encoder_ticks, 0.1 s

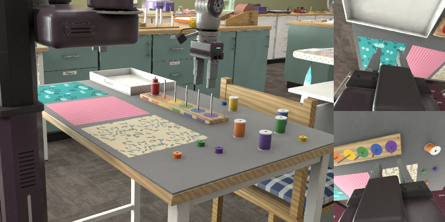R joints -4 23 47 97 2 13 3, 377 -166 120, 0 1 -100, -2 -100 -1, 46. L joints 35 23 34 111 0 12 -36, 312 363 160, 0 0 -100, -1 -100 0, 46. Torso joints 811. Base. Camera -456 -1074 378, 58 76 -28, 80 -60 3
2006,2314,2584,3151,2072,2190,2076,46,2443,2305,2430,3315,2053,2188,1642,46,811,0,0,2048

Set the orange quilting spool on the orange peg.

2096,2311,2587,3161,2045,2182,2014,46,2443,2304,2431,3316,2050,2188,1645,46,811,0,0,2048
